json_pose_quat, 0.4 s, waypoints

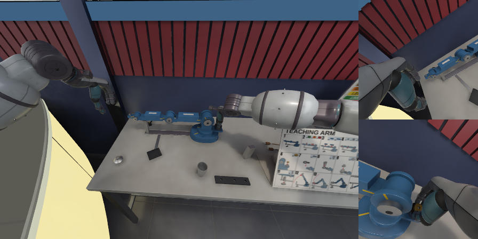R 798 -225 965, 3 2 -100, 97 -22 2, 22, tips 21 37 153, 30 80 154, 6 79 154. L 659 379 1174, 0 -1 -100, -100 0 0, 59, tips 22 -18 153, 30 -97 155, 6 -97 155. Base. Head 3 39. Camera 187 4 1481, 78 4 -63, 5 -100 0
{"right": {"position": [0.798, -0.225, 0.965], "rotation": [0.003, 0.782, 0.623, 0.016], "gripper": 0.022, "thumb": [0.021, 0.037, 0.153], "index": [0.030, 0.080, 0.154], "middle": [0.006, 0.079, 0.154]}, "left": {"position": [0.659, 0.379, 1.174], "rotation": [0.001, 0.708, -0.706, 0.003], "gripper": 0.059, "thumb": [0.022, -0.018, 0.153], "index": [0.030, -0.097, 0.155], "middle": [0.006, -0.097, 0.155]}, "base": [0.000, 0.000, 0.000], "head": [0.053, 0.681]}

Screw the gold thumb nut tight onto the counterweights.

{"right": {"position": [0.799, -0.224, 0.966], "rotation": [0.008, 0.833, 0.553, 0.015], "gripper": 0.006, "thumb": [0.023, 0.051, 0.150], "index": [0.030, 0.073, 0.152], "middle": [0.006, 0.075, 0.153]}, "left": {"position": [0.658, 0.379, 1.174], "rotation": [-0.001, 0.706, -0.708, 0.006], "middle": [0.006, -0.097, 0.154]}}
